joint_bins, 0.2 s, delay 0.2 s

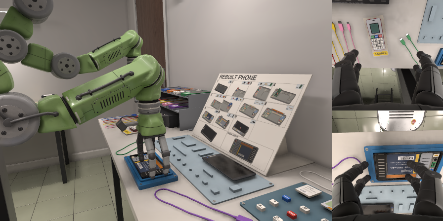R joints -10 -25 34 101 126 141 46, 365 -144 39, 0 1 -100, -1 100 1, 86, tips 18 -51 147, 18 51 147, -18 51 147, -18 -51 146. L joints 15 -32 87 60 65 -154 141, 432 289 173, 0 0 -100, 0 -100 0, 126, tips 18 74 147, 18 -74 147, -18 -74 147, -18 74 147. Torso joints 730. Base. Camera 207 -693 303, 34 92 -19, 93 -36 -5

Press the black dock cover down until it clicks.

125 128 129 128 127 130 130 178 128 128 128 128 128 128 128 128 128 128 128 128 128 128 128 128 128 128 128 255 128 128 128 128 128 128 128 128 128 128 128 128 128 128 128 128
